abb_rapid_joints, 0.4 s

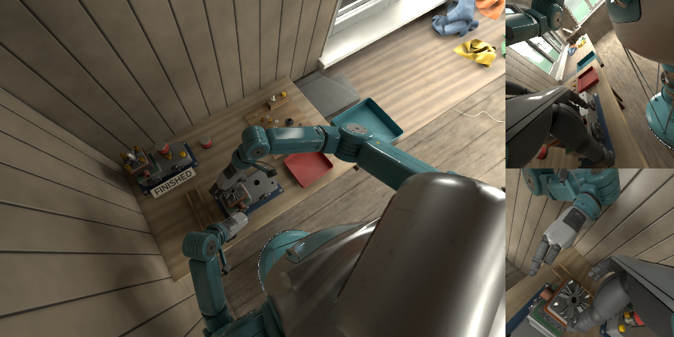R joints 66 0 -70 80 73 -69 -24, 401 146 234, 1 1 -100, -8 100 1, 86, tips 15 -4 124, 21 98 125, 4 98 125. L joints -5 22 1 138 55 -99 -39, 280 183 173, 0 0 -100, -34 94 0, 64, tips 15 7 124, 15 -100 125, 7 -44 75. Torso joints 407. Base. Camera 167 164 993, 32 -14 -94, -46 -89 -3
T_ROB_R: MoveAbsJ [66.3,-0.3,-69.7,80.4,73.1,-68.5,-23.9], vmax, fine, tool0;
T_ROB_R: g_MoveTo 86.5;
T_ROB_R: Set_thumb [14.6,-3.8,124.2];
T_ROB_R: Set_index [21.2,97.6,125.4];
T_ROB_R: Set_middle [4.2,97.8,125.3];
T_ROB_L: MoveAbsJ [-5.4,22.3,0.7,138.2,55.5,-98.7,-39.0], vmax, fine, tool0;
T_ROB_L: g_MoveTo 64.2;
T_ROB_L: Set_thumb [15.4,7.3,124.2];
T_ROB_L: Set_index [14.8,-100.3,124.9];
T_ROB_L: Set_middle [6.6,-43.6,74.5];
Set_torso [406.7];
Set_base [0.0,0.0,0.0];

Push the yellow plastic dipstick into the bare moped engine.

T_ROB_R: MoveAbsJ [66.5,-0.3,-69.6,80.5,73.2,-68.7,-23.8], vmax, fine, tool0;
T_ROB_R: Set_thumb [14.7,-4.3,124.2];
T_ROB_R: Set_index [21.2,98.5,125.3];
T_ROB_R: Set_middle [4.3,98.3,125.3];
T_ROB_L: g_MoveTo 64.6;
T_ROB_L: Set_thumb [15.4,7.1,124.3];
T_ROB_L: Set_index [14.8,-101.0,124.7];
T_ROB_L: Set_middle [6.6,-43.6,74.7];
Set_base [0.0,0.0,0.1];
